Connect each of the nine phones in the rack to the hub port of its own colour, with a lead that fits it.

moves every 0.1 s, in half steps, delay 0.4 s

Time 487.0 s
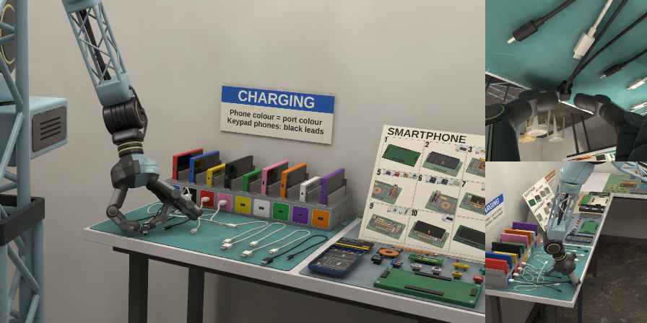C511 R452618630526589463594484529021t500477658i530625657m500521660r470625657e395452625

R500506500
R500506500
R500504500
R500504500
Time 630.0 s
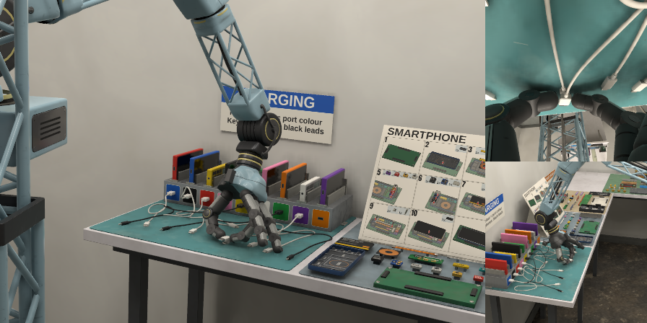C511 R500620622478587457580491440017t500477658i530619661m500518660r470617663e463466611

R500500498501504504500
R500500498501510504500i500497502
R500500498501514504500
R498502498501518504500t500501500
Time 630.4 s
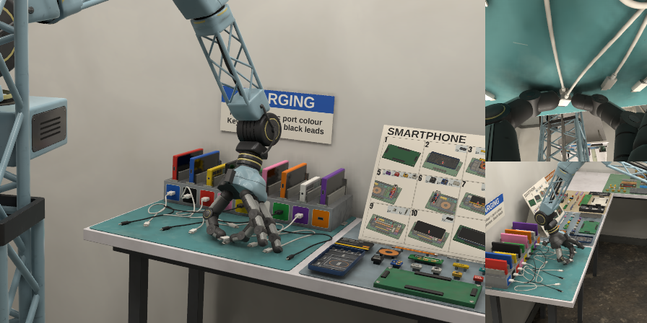C511 R500620622478587457580491440016t500479658i530619662m500517661r470616663e463466611

R498502498500518502500i500497503
R499502496502516502500
R499502496503512504500
Ri500495503
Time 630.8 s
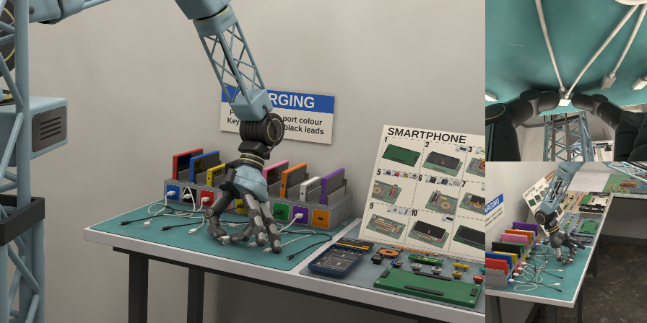C511 R500620622474587459575492435016t500479658i530618662m500517661r470616663e465466610

R498502498500504502500
Rm500499500
Ri500496503
R500502500
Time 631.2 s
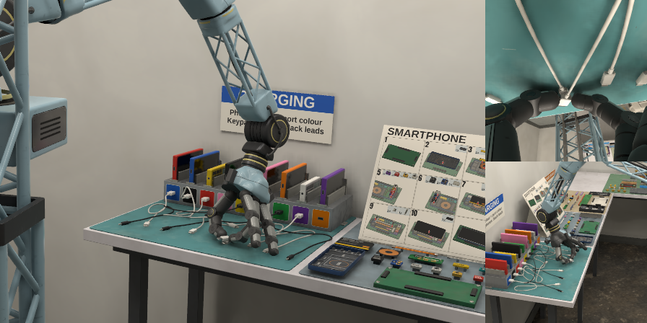C511 R500620621470587462569492428015t500479658i530619662m500517661r470616663e466466608

hold
Ri500496504
Rt500499500m500500499
Ri500495504m500501500
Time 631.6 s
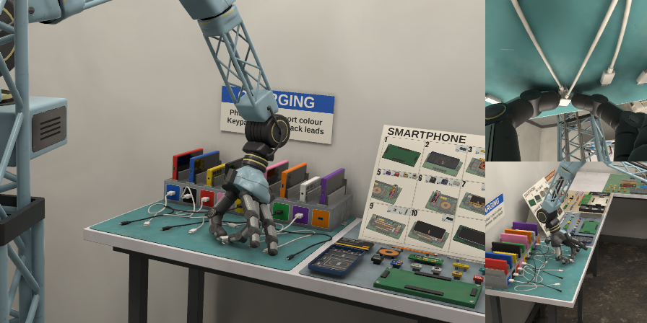C511 R500620621470587462568492427015t500479658i530618662m500517661r470616663e466466608

Ri500497503
Rt500499500i500498501m500501500
Ri500498502
hold
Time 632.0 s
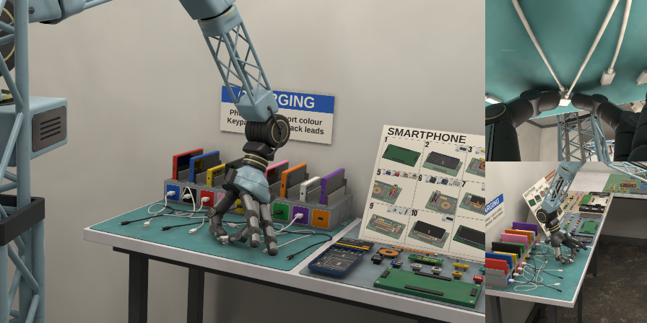C511 R500620621470587462568491427016t500478658i530618663m500517661r470616663e466466609

Ri500497502
R500502498501506504500
R500502498501512504500
R499502496503516504500i500496502
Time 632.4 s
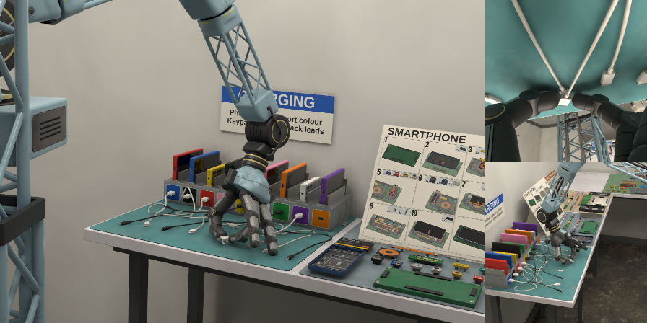C511 R499620621470587462568491427017t500478658i530619662m500518661r470616663e466466609

R497502496502518502500i500494503
R497502496500518502500i500494504
R498502498501516504500i500493505
R500502498503512504500i500493505
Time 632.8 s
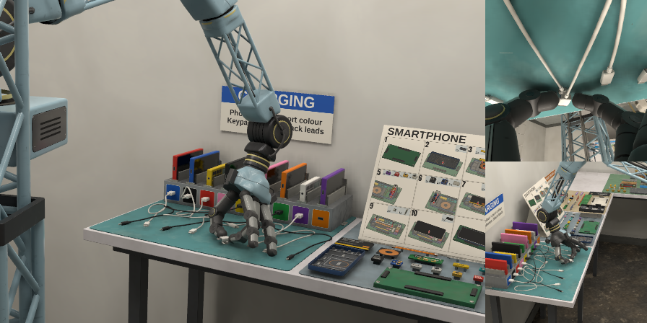C511 R500620621467587464563492423017t500478658i530619661m500518661r470616663e468466608

R499502496502508502500i500493505
Ri500493505
Ri500493505
hold
